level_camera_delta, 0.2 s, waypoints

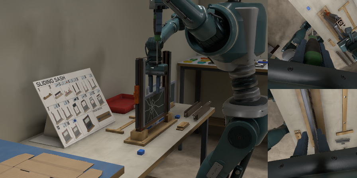R 94 360 1633, 1 100 2, -89 0 45, 22. L 91 72 1417, 0 100 0, -15 0 99, 29. Base. Camera 558, 0 21 98, 100 0 0

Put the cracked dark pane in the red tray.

R500520500499500500478 L500499500500500500471 B500500500
